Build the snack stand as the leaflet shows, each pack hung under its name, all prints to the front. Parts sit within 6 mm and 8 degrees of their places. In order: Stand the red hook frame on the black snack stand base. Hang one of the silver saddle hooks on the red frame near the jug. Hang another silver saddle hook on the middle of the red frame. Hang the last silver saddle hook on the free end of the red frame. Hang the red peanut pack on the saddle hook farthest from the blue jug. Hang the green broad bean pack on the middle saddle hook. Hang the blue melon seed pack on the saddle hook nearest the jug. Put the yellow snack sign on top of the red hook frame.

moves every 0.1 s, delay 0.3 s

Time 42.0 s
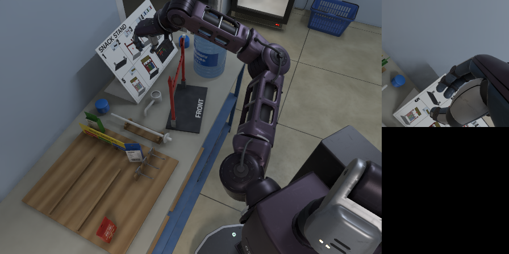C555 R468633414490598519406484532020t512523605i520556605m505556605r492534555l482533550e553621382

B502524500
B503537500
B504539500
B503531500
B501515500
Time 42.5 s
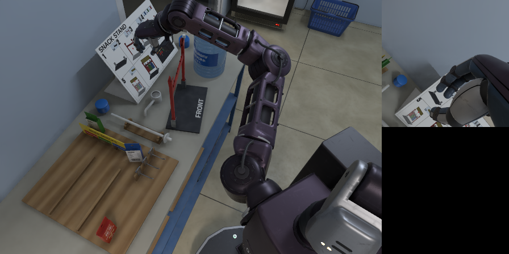C555 R471633406490598519406485532020t512523605i520556605m505556605r492534555l482533550e557621374

hold
hold
hold
R501497494501500500500
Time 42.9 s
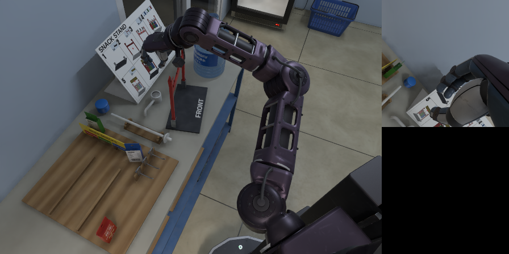C555 R476632396490598520406484532020t512523605i520556605m505556605r492534555l482533550e560621367

hold
hold
hold
hold
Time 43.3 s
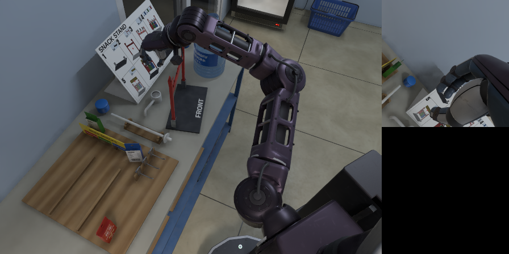C555 R475633398490598520406484532020t512523605i520556605m505556605r492534555l482533550e560621367

hold
hold
R498511494501501500500t500501500i500499500m500499500
R496525491502502499500
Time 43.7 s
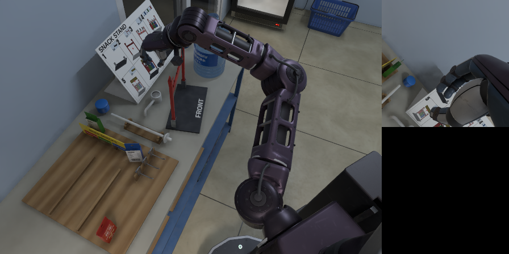C555 R475633398490598520406484532020t512523605i520556605m505556605r492534555l482533550e560621367

R494539486503502499500e504520503
R492546483504503499500e501529505
R491550482504503499500
R491551482504503499500
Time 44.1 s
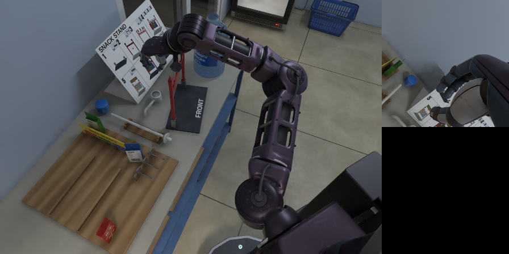C555 R474640396491597522407484533019t512524605i520555605m505555605r492534555l482533550e562625367

R492552481504503499500
R492551481504503499500
R491552481504503499500
R491552481504504499500
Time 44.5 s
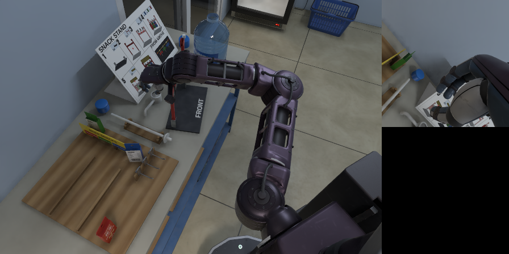C555 R470663389494596528408483537019t512524605i520555605m505555605r492534555l482533550e562634369

R491552481504504499500
R492551482504503499500
R492549483503503499500
R493547485503503499500
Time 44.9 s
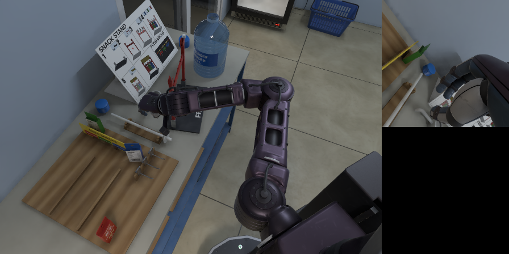C555 R467685382497594534410482540019t512524605i520555605m505555605r492534555l482533550e556642370

R495543488503502499500
R497537492502501499500e487517500
R499528495
R499519498
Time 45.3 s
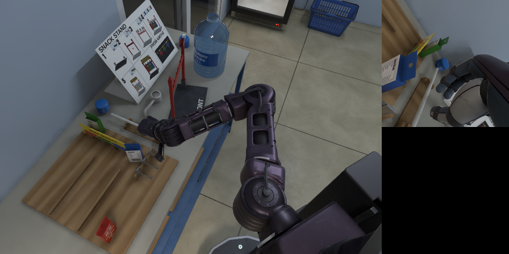C555 R465703377499593538412481543019t512524605i520555605m505555605r492534555l482533550e548649371

R500510499
hold
hold
hold
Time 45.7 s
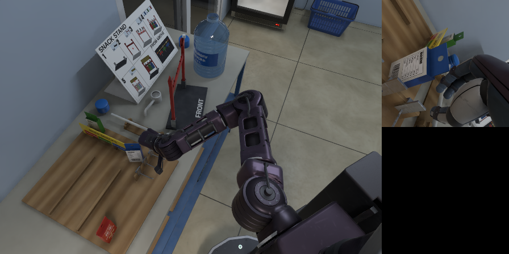C555 R464714375499592539412481543019t512524605i520555605m505555605r492534555l482533550e545654371

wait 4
R500503499
R500506499
R500509499
R500511499500500499500
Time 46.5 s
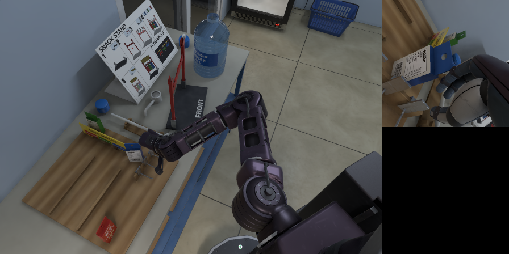C555 R464714376499592539412482543019t512524605i520555605m505555605r492534555l482533550e545654371

R500512499
R499511498
R499509498
R500507499
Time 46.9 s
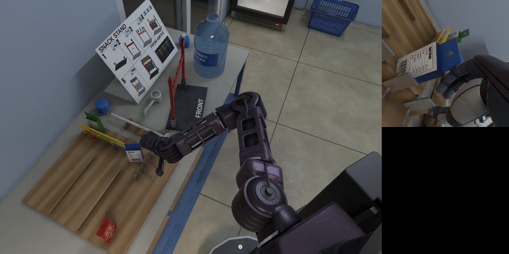C555 R464719376500592539412482543019t512524605i520555605m505555605r492534555l482533550e544655371

R500504499
hold
hold
hold
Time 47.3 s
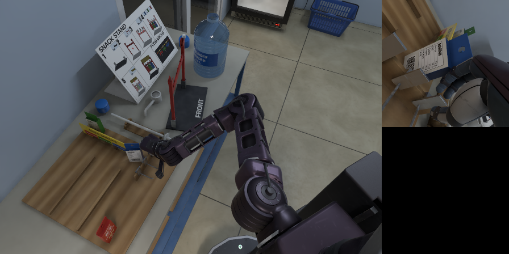C555 R464722376500592539412482543019t512524605i520555605m505555605r492534555l482533550e543656371

Rt500505500i500495500m500495500
hold
Rt500505500i500495500m500495500
Rt500505500i500495500m500495500
Rt500505500i500495500m500495500
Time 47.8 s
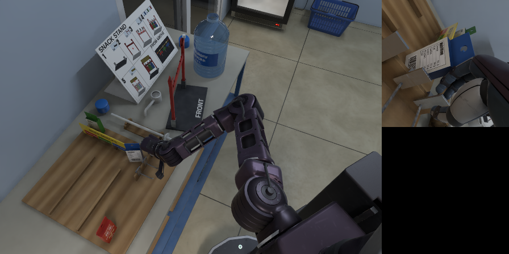C555 R464722376500592538411482543012t512527605i520551605m505552605r492534555l482533550e543656371

Rt500505500i500495500m500495500
Rt500505500i500494500m500495500
Rt500503499i499499499m500498499
Rt501508497i498496498m500496498r500500499l500500499
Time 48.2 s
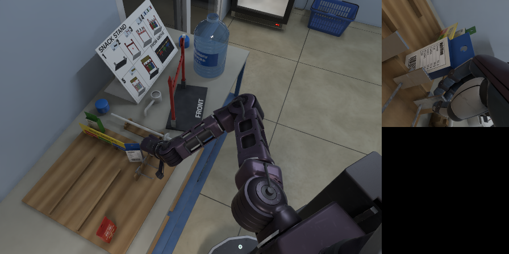C555 R464722376500592538411482543001t512532605i521546606m505546606r492534555l482533550e543656371

Rt502514494i498494497m499494496r500500497l501500498
Rt502515494i498493497m499493496
Rt502515494i498492497m499492496l501501498
R500497499r500500498l501500498
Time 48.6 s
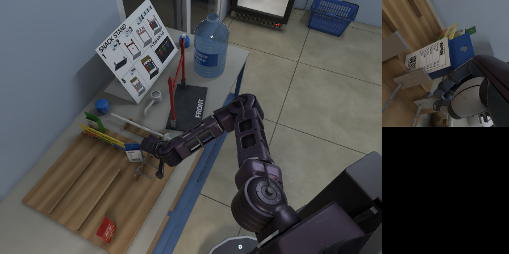C555 R464722376500592538411482543000t513534604i520545605m505546606r492534554l482533549e543656371

R500494499r500500498
R500489499r500500498l500500498
R500483499
R500476499r500500498l500500498
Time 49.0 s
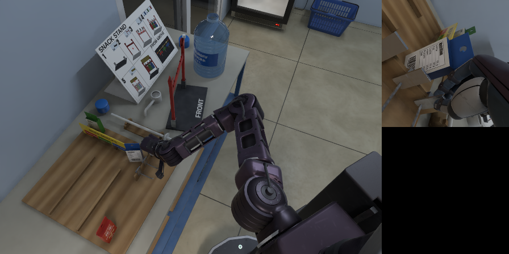C555 R464721376500592538411482543000t512534604i519545605m505545605r492534552l483533547e543656371

R500467498e508489501
R499458498500500501500e510487501
R498452497501499501500t501514494r500501498l500501499e507484501
R494449494503498503500e503475503
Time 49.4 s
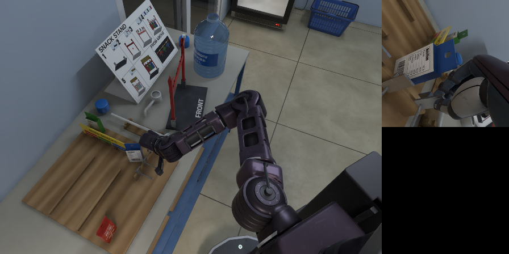C555 R464711375500592538411482543000t512534604i519545605m505545605r492534550l482533545e546652371

R490449489504496505500e497474502
R486450485505494507500e495474502
R484451484506493509500
R483451483507493510500e494481500
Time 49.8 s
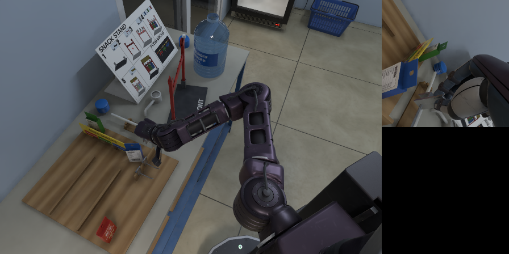C555 R462691374495591541411477540000t512534604i519545605m505545605r492535548l482534544e547643372

R483452483507494509500e493480501
R483452483507493509500e492483500
R483450483507493510500e492481499
R484451483507493510500e492484499
